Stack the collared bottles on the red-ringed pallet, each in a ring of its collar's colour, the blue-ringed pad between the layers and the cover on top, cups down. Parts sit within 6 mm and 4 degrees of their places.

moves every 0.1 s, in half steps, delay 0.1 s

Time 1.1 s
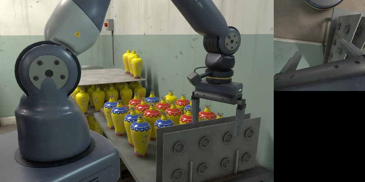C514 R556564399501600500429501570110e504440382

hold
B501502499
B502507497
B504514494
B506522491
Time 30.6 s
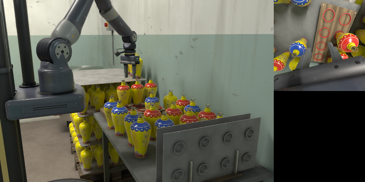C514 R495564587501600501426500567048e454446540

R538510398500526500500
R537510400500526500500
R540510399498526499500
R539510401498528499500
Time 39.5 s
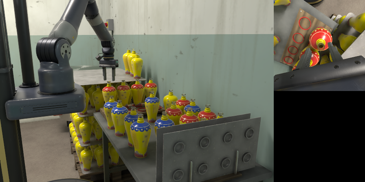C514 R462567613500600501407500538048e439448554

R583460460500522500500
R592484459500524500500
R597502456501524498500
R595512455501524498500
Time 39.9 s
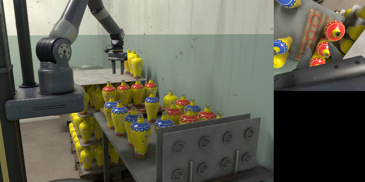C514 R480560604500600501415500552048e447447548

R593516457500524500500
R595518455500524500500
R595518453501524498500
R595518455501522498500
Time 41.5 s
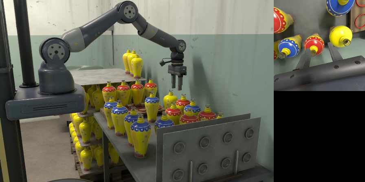C514 R562576565502600501459500591048e492481533

R524504488498504499500
R508500494
R501498498501500498500
hold
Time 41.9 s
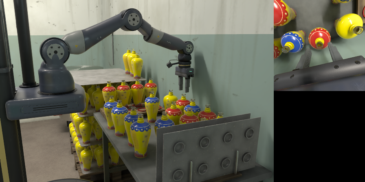C514 R567577563502600500461501592048e494484533

hold
R498520501
R498538501
R498540499
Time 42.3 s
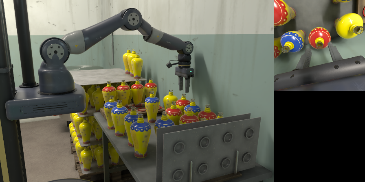C514 R567580563502600500461501592048e495487533

R501528498
R499514498
hold
R498498499
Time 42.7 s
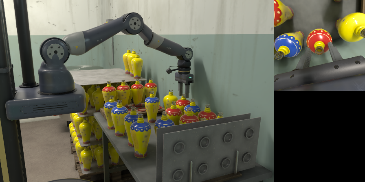C514 R567586563502600500461501592048e495489533

hold
hold
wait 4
R498498499500500500460
R498498499500500500460
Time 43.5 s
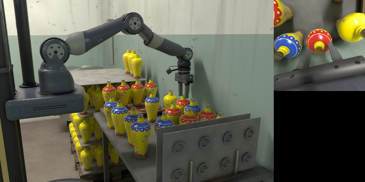C514 R567585563502600500461501592042e495489534

R498498499500500500460
R499500498500500500467
hold
hold
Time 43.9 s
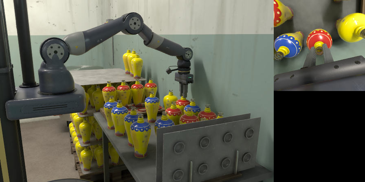C514 R567585563502600500461500592020e495489534

R498492499
R498480499
R498454499
R496426499
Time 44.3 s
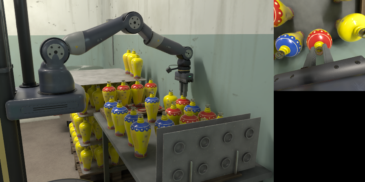C514 R567581563502600500461501592020e494486533

R493406502
R486398505500498500500
R479396509500496500500
R474398514500496500500
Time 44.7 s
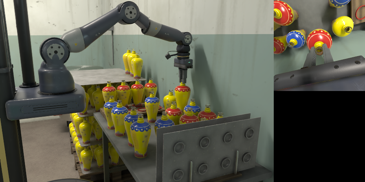C514 R564560564502600500460501592020e489474532

R466402520500494500500
R455410527500492500500
R446418537500490500500
R437432547500486500500
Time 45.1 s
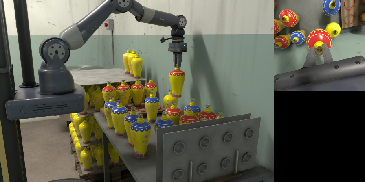C514 R555541571502600500455501589020e480462533

R435450557500484500500
R435466572502482501500
R443484580502482501500
R449500588500482500500
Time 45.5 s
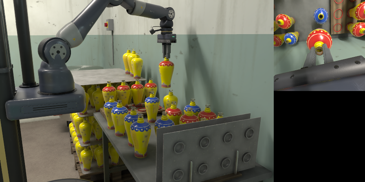C514 R542533587502600501443501582020e472457539

R460518589500482500500
R470534587500484500500
R481552580500486500500
R488566569502488501500
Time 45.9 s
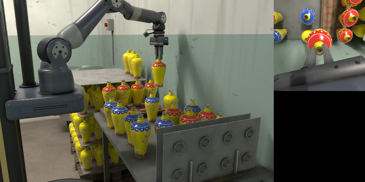C514 R535541606502600500434501575020e472467550

R493578556502492499500
R497588541501494498500
R498590529
R500592516
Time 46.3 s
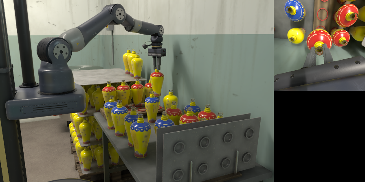C514 R535560617502600501430501571020e475480558

R500574506502500501500
R498548501
R499524498
R499506498
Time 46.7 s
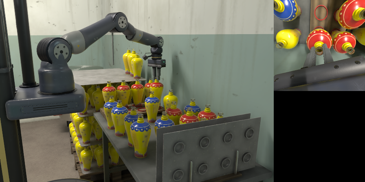C514 R535572618502600501430501571020e476486560

hold
hold
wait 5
R501506496
R502514494
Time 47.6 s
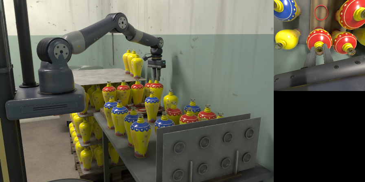C514 R535573618502600501430501571020e476487560

R502518494
R501514498
R499508498
hold
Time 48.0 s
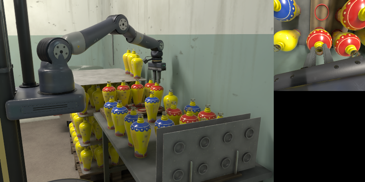C514 R535577617502600501430500571020e477489561

hold
hold
R499500498500500500528
hold
hold
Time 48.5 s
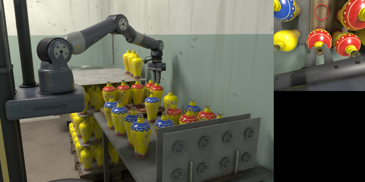C514 R535577617502600501430500571028e477489561

hold
hold
hold
R499490498
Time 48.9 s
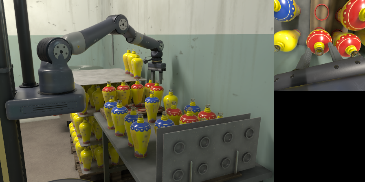C514 R535577617502600501430501571048e477489561

R499474496
R501454482500502500500
R505434458500504500500
R511436430500510500500
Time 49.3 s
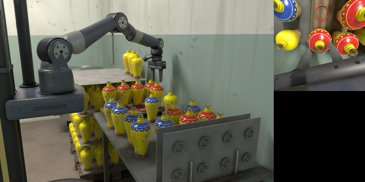C514 R535571615502600501431501572048e476481557

R513456406500514500500
R515482392499516502500
R513498390499518502500
R514508388498518499500
